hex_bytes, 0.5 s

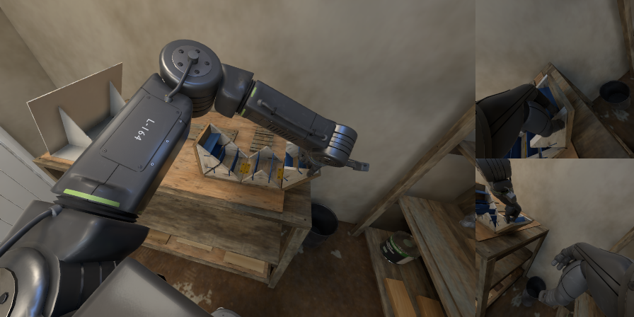R 440 333 133, -23 95 20, 13 -18 98, 48, tips 13 9 105, 18 69 106, 3 70 105, -11 70 102, -23 72 92. L 216 406 368, -5 100 1, -24 0 -97, 0, tips 13 -29 105, 14 -46 106, 5 -37 54, -8 -33 49, -18 -33 44. Base. Head 28 44. Camera 535, 0 69 72, 100 0 0

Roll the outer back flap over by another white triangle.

A628BD8A47467F974F69E8008008008008008008008008008008008008008008005388054FB7FE9FD803FFF8008008008008008008007F27EC8017F47F77F97ED7EE800800800800800
